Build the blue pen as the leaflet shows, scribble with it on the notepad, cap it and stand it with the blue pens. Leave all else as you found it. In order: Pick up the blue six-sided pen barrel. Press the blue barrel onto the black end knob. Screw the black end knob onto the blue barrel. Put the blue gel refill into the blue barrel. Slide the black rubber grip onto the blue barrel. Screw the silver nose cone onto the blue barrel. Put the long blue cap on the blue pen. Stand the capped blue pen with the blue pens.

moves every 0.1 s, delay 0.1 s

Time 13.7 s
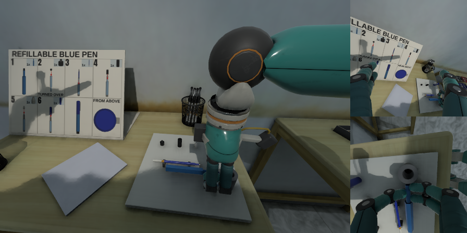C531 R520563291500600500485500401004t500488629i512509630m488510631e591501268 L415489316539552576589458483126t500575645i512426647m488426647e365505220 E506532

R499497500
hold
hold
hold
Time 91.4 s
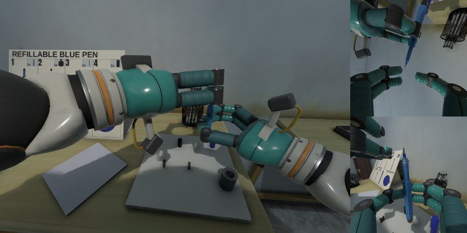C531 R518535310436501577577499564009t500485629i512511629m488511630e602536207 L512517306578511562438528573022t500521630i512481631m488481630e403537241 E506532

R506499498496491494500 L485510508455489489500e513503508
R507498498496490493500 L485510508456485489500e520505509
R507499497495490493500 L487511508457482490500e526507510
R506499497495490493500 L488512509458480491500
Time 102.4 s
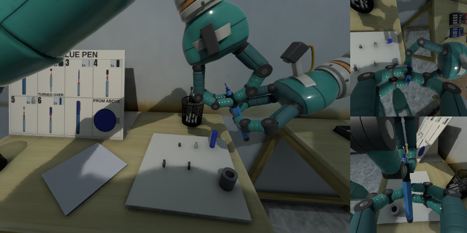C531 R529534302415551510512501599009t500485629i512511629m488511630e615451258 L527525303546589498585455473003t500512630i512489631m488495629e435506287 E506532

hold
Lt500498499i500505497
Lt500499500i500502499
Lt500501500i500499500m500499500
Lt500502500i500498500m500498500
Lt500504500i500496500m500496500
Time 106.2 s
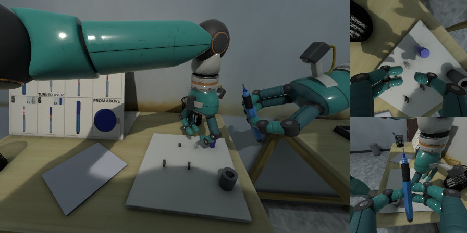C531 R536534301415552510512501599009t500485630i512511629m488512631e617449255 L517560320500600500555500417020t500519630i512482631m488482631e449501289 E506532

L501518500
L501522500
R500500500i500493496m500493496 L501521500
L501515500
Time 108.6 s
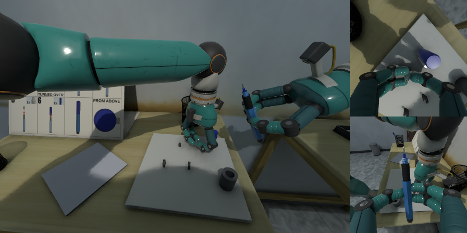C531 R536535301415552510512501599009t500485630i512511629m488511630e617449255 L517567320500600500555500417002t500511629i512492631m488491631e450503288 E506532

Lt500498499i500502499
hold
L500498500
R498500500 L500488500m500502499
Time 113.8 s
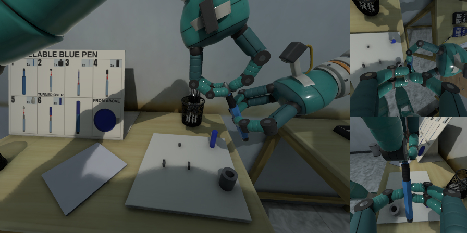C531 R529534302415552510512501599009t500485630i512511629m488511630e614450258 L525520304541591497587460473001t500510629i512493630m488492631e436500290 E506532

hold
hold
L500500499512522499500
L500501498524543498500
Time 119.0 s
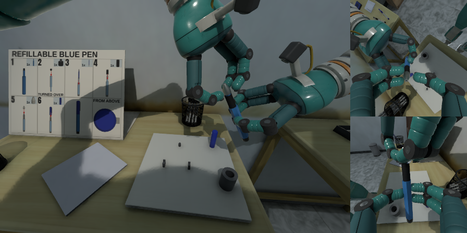C531 R529535302415552510512501599009t500485630i512511629m488511630e615450258 L524521304549587496430537439015t500517629i512484630m488484631e425492292 E506532

L501500499470447502500
L501500499470447503500e504505498
L501499500471448503500
L501499500471449503500
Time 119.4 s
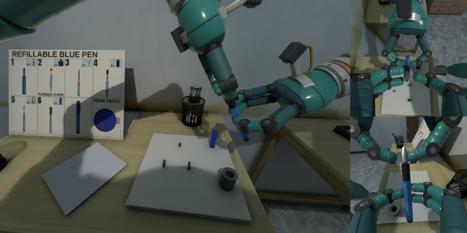C531 R529535302415552510512501599009t500485630i512511629m488511630e615450258 L524521304549587496497497400015t500517629i512484630m488484631e427495291 E506532

L501500500470449503500
L502499501471448503500
L501500501471447503500
L501500501473451502500t500495500i500504500m500504500
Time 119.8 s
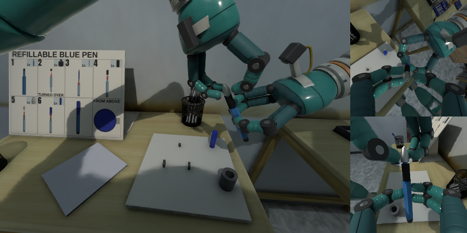C531 R529535302415552510512501599009t500485630i512511629m488511630e614451258 L525521304549587495565460435015t500517629i512484630m488484631e429498290 E506532

L500500501483469502500t500494500i500505500m500505500
L500500500494489501500m500505500
Lt500496500i500505500m500505500
Lt500497500i500505500m500505500
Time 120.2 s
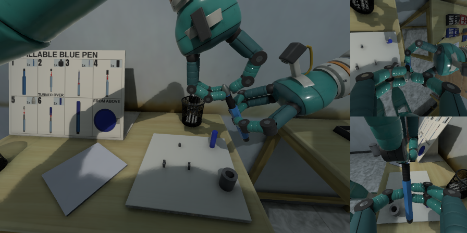C531 R529535302415552510512501599009t500485630i512511629m488511630e614451258 L525521304549587495583452473006t500511629i512488630m488489631e431501289 E506532

Lt500502500i500502500m500505500
Lt500501500m500503500
Lt500499499i500501499m500501499
Lt500497498i500502499m500501498
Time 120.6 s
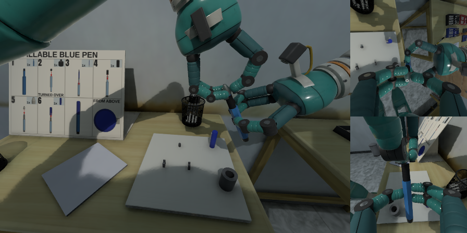C531 R529535302415552510512501599009t500485630i512511629m488511630e614451258 L525521304549587496583452473003t500512630i512491631m488493631e431501289 E506532

hold
Lt500498499m500501499
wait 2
L500500500512522499500
L500500500524543498500
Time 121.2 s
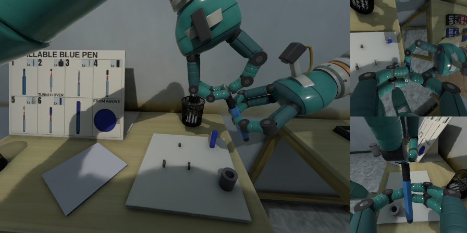C531 R529535302415552510512501599009t500485630i512511629m488511630e614451258 L525521304549587496583452473001t500511629i512491630m488493630e431501289 E506532

L499500500529552497500
L498500499529552497500t500498499
L499501499529552497500i500502499
L499501500529552497500t500497499m500502499
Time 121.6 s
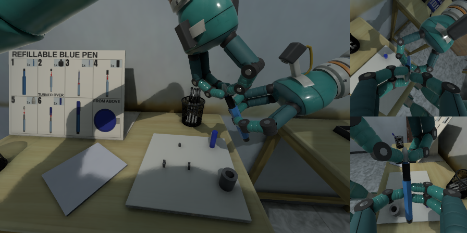C531 R529535302415552510512501599009t500485630i512511629m488511630e614451258 L525521304549587495540473412001t500511629i512491630m488493630e429498291 E506532

L499500501529552497500
L499500501529552497500e494489504
L499501501529552497500
L499500501529552497500
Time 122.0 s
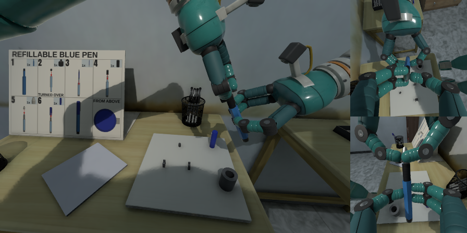C531 R529535302415552510512501599009t500485630i512511629m488511630e614451258 L524521304549587495465515408000t500510629i512491630m488493630e426494292 E506532

L500499501530553497500
L500500501530552497500
L500501501529552497500
L500500501529552497500
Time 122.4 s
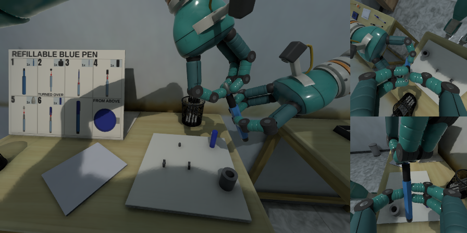C531 R529534302415552510512501599009t500485630i512511629m488511630e615450258 L524521304550587496416546471000t500510629i512491630m488493630e425490293 E506532

L500500501529552497500
L500500501530552497500
L501500501530552497500
L501499500529551498500
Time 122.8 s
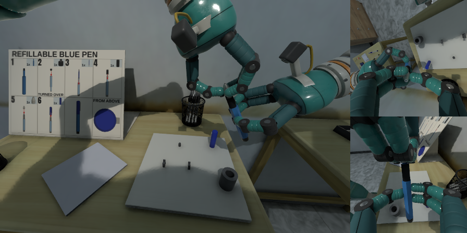C531 R529534302415552510512501599009t500485630i512511629m488511630e615450258 L524521305550587495430543557000t500510629i512491630m488493630e424488293 E506532

L501499500530552498500
L501500500530553497500
L501500500529553497500e499492501
L501499499529552497500
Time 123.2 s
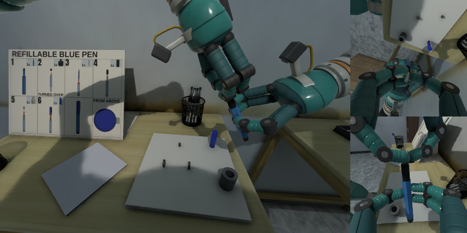C531 R529534302415552510512501599009t500485630i512511629m488511630e615450258 L525521305549587495496508600000t500510629i512491630m488493630e424486294 E506532

L501499499529552497500
L500501499527548498500t500498499
L500500500518530498500t500499500i500501500m500501500
L500500500507511499500t500501500i500499500m500499500
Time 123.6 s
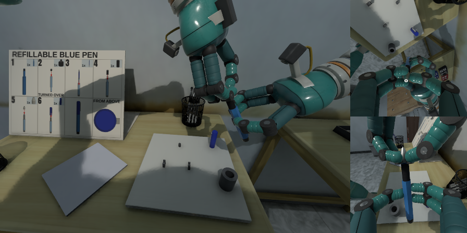C531 R528535302415552510512501599009t500485630i512511629m488511630e614451258 L525521305549587495563469571000t500510629i512491630m488493630e424483294 E506532

L500500500501502500500t500502500i500498500m500498500
Lt500504500i500496500m500496500
Lt500505500i500495500m500495500
Lt500505500i500494500m500492500
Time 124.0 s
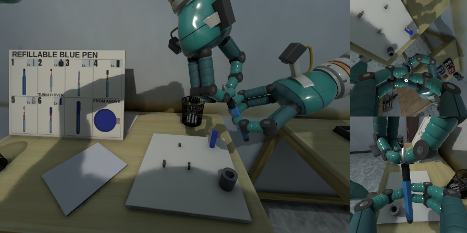C531 R529535302415552510512501599009t500485630i512511629m488511630e614451258 L525521305549587495570464562004t500512629i512489630m488492630e424483295 E506532

Lt500503500i500497500
Lm500496500
Lm500499501
L500500500498496500500
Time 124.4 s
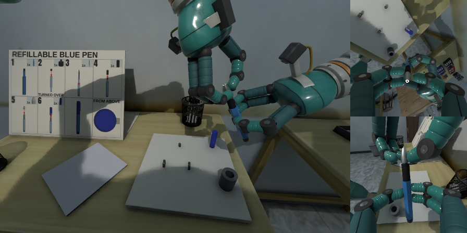C531 R529535302415552510512501599009t500485630i512511629m488511630e614451258 L525521305549587495570464562014t500516629i512485630m488485630e424483294 E506532

L499500500488478501500
L499500501477459502500
L499501501472451503500
L499501501471449503500
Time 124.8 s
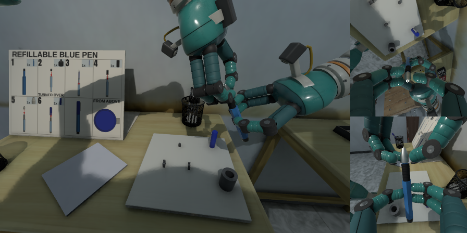C531 R529535302415552510512501599009t500485630i512511629m488511630e614451258 L525521305549587495547478586015t500517629i512485630m488485631e424484294 E506532

L499500500470448503500
L499500500470447503500e499502500
L499501499471447503500
L499501499471448503500
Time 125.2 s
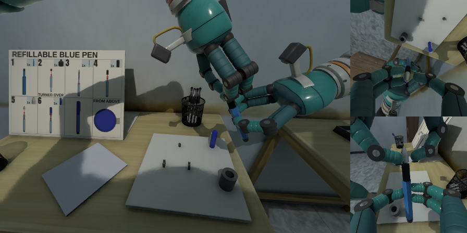C531 R529535302415552510512501599009t500485630i512511629m488511630e614451258 L524521305549587495473521594015t500517629i512485630m488485631e424486294 E506532

L500500499471449502500
L500500499471448502500
L500500499471448503500
L500500499470448503500
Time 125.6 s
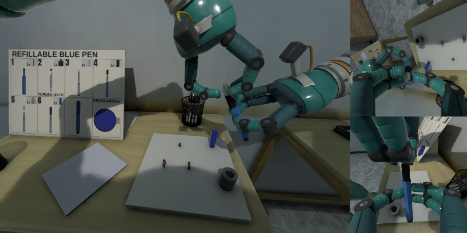C531 R529534302415552510512501599009t500485630i512511629m488511630e615450258 L524521305550587496419548533015t500517629i512485630m488485631e424488293 E506532

L500500498470448503500
Rt500509495i500494498m500494497 L500500498470448503500
L501499499471448503500
L501500499471448503500
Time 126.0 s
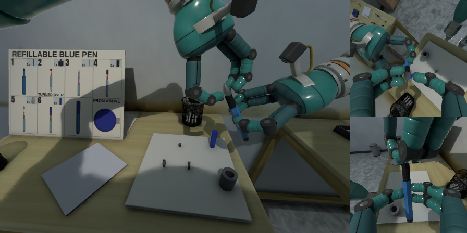C531 R529535302415552510512501599009t500485630i512511629m488511630e615450258 L524521304549587495425540448015t500517629i512485630m488485631e425491292 E506532

L501500499471448502500
L501499500471448502500
L501499500471448503500e504505499
L501500500470448503500
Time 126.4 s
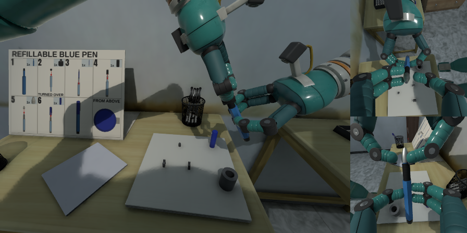C531 R529535302415552510512501599009t500485630i512511630m488511630e615450258 L525521304550587495487503401015t500517629i512485630m488485631e427495291 E506532

Ri500493496 L502499500471448503500
L501499501471448503500
L501499501471448503500
L501500501473452502500t500496500i500504500m500505500
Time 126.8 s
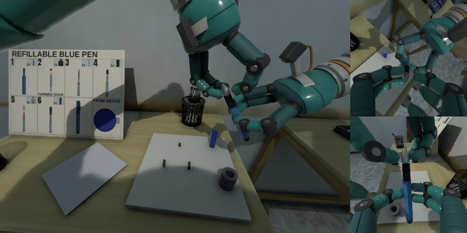C531 R529534302415552510512501599009t500485630i512511630m488511630e615450258 L525520304549587496558463428015t500517629i512485630m488485631e429498291 E506532

L501500501483470501500t500495500i500505500
L500500501493489501500t500495500i500505500m500505500
Lt500496500i500505500m500505500
Lt500497500i500505500m500505500
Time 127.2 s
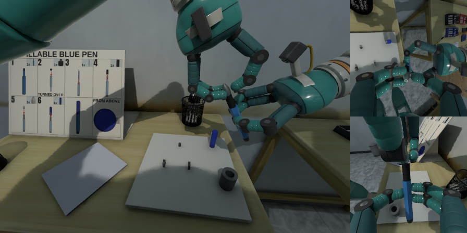C531 R529534302415552510512501599009t500485630i512511630m488511630e615450258 L525520304549587495583451473006t500512629i512489631m488489631e431501290 E506532

Lt500497500i500505500m500503500
Lt500500499i500500499m500501499
Lt500498498i500501499m500502498
Lt500499498
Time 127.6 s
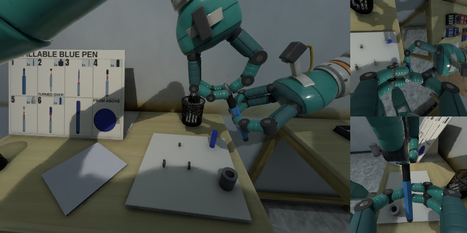C531 R529535302415552510512501599009t500485630i512511630m488511630e615450258 L525520304549587495583451473002t500511630i512492631m488491631e431501290 E506532

Lt500498499i500502499
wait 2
L500500499512521499500
L499500499525543497500
L499500499529552497500i500502499m500502499
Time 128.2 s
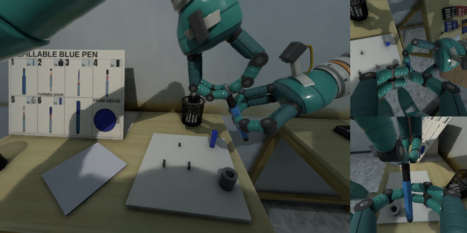C531 R529534302415552510512501599009t500485630i512511629m488511630e615450258 L525520304549587495575455451002t500511629i512492630m488492631e431500290 E506532

L499501499529552497500t500498499
L499501500529551497500m500503499e493488503
L499501500529552497500
L499500500530552497500i500502499
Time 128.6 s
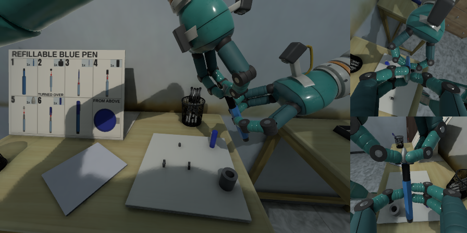C531 R529535302415552510512501599009t500485630i512511629m488511630e615450258 L525521304549587495512488401001t500511629i512492630m488492631e428496291 E506532

L499501500529552497500
L499500500529552497500
L499500501530552497500
L499501501530553497500
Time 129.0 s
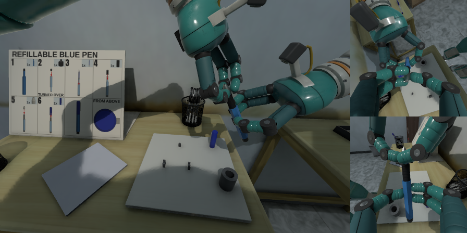C531 R529535302415552510512501599009t500485630i512511629m488511630e614451258 L525521304550587495441530425001t500511629i512492630m488492631e426493292 E506532

L500500501529552497500
L500500501529552498500
L500500501529552497500
L500500501529552497500
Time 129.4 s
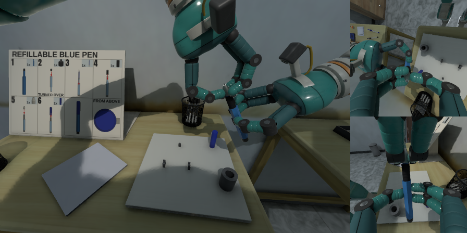C531 R529535302415552510512501599009t500485630i512511629m488511630e614451258 L524521304549587495413550505001t500511629i512492630m488493631e425490293 E506532

L500500501530552497500
L500500501530552497500
L501500501529552497500
L501500501529552497500e499491503
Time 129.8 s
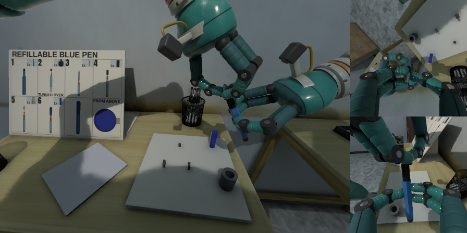C531 R529535302415552510512501599009t500485630i512511629m488511630e614451258 L525521305550587495450533580001t500511629i512492630m488493631e424488293 E506532

L501499500530552497500
L501499500530552497500
L501499500530552497500
L501500500529552498500
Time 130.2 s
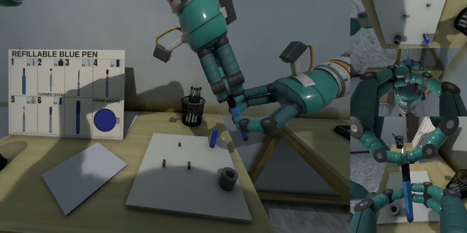C531 R529534302415552510512501599009t500485630i512511629m488511630e615450258 L525521305550587495524492597001t500511629i512492630m488493631e424484294 E506532

L501500499528549498500m500501499
L500500499517530498500t500499500i500501500m500501500
L500500500506511499500t500501500i500499500m500499500
L500500500501502500500t500502500i500498500m500498500
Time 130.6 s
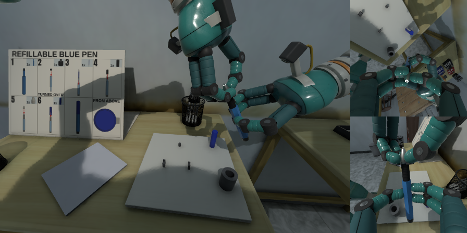C531 R529534302415552510512501599009t500485630i512511629m488512630e615450258 L525521305549587495569464562001t500511629i512492630m488492631e424483295 E506532

Lt500504500i500496500m500496500
Lt500505500i500495500m500495500
Lt500505500i500493500m500493500
Lt500502500i500495500m500495500
